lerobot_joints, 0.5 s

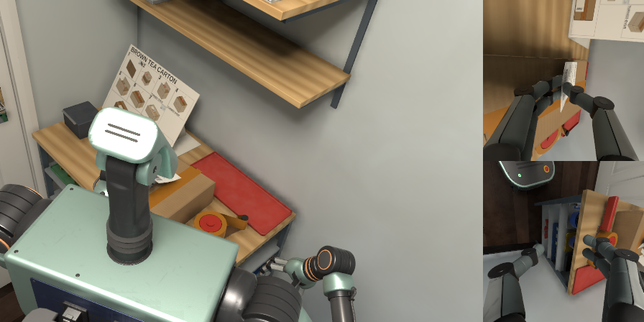R joints -7 43 120 68 -86 -51, 402 -252 143, 14 48 -86, 23 83 50, 59, tips 0 -39 145, 12 38 147, -12 38 147. L joints 6 1 107 8 -64 164, 613 219 148, 75 -10 -66, 62 -24 75, 0, tips 0 6 144, 12 -6 145, -12 -5 146. Torso joints 832. Base. Camera -316 -201 1178, 74 12 -67, 30 -94 16
{"right_j1.pos": -7.1, "right_j2.pos": 42.8, "right_j3.pos": 120.3, "right_j4.pos": 68.2, "right_j5.pos": -86.2, "right_j6.pos": -51.2, "right_grip.pos": 47, "right_thumb_x.pos": 0.0, "right_thumb_y.pos": -38.9, "right_thumb_z.pos": 145.3, "right_index_x.pos": 11.5, "right_index_y.pos": 37.6, "right_index_z.pos": 146.8, "right_middle_x.pos": -11.5, "right_middle_y.pos": 37.7, "right_middle_z.pos": 146.9, "left_j1.pos": 6.1, "left_j2.pos": 1.3, "left_j3.pos": 107.0, "left_j4.pos": 7.5, "left_j5.pos": -64.3, "left_j6.pos": 163.9, "left_grip.pos": 0, "left_thumb_x.pos": 0.0, "left_thumb_y.pos": 5.6, "left_thumb_z.pos": 143.7, "left_index_x.pos": 11.5, "left_index_y.pos": -5.7, "left_index_z.pos": 145.4, "left_middle_x.pos": -11.5, "left_middle_y.pos": -4.9, "left_middle_z.pos": 145.6, "t1.pos": 832.4, "forward.pos": 0.0, "left.pos": 0.0, "turn_left.pos": 0.0}

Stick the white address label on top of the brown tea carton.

{"right_j1.pos": -7.2, "right_j2.pos": 42.9, "right_j3.pos": 120.5, "right_j4.pos": 68.2, "right_j5.pos": -86.2, "right_j6.pos": -51.1, "right_grip.pos": 47, "right_thumb_x.pos": 0.0, "right_thumb_y.pos": -39.1, "right_thumb_z.pos": 145.3, "right_index_x.pos": 11.5, "right_index_y.pos": 37.8, "right_index_z.pos": 146.8, "right_middle_x.pos": -11.5, "right_middle_y.pos": 38.0, "right_middle_z.pos": 146.9, "left_j1.pos": 15.0, "left_j2.pos": -2.2, "left_j3.pos": 98.7, "left_j4.pos": -0.2, "left_j5.pos": -79.2, "left_j6.pos": 162.0, "left_grip.pos": 0, "left_thumb_x.pos": 0.0, "left_thumb_y.pos": -21.5, "left_thumb_z.pos": 125.7, "left_index_x.pos": 11.5, "left_index_y.pos": 16.9, "left_index_z.pos": 132.4, "left_middle_x.pos": -11.5, "left_middle_y.pos": 20.0, "left_middle_z.pos": 129.7, "t1.pos": 832.4, "forward.pos": 0.2, "left.pos": 0.2, "turn_left.pos": 0.0}
